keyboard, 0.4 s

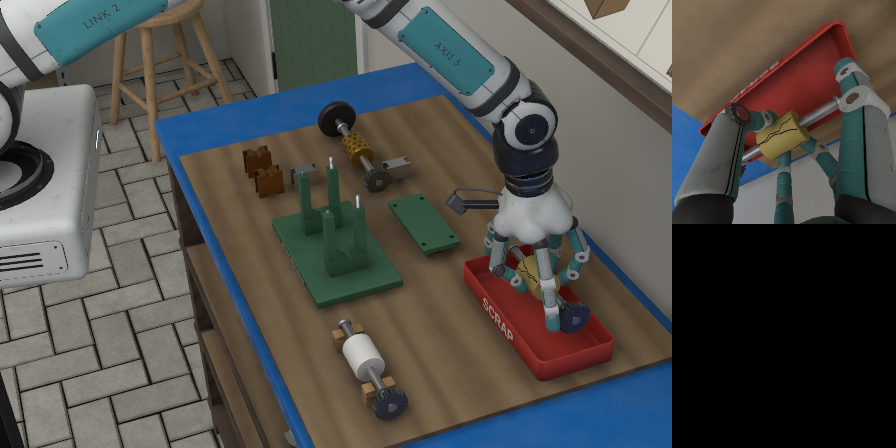R 217 905 1128, 14 99 1, 93 -14 33, 37, tips 0 -27 146, 89 -29 145, 15 22 146, -15 22 146, -89 -30 145. Base. Camera 986, -3 58 81, 100 6 0

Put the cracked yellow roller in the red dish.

> a1 f4 s1 j1 x15 middle 1 0 1 ring -1 -1 1
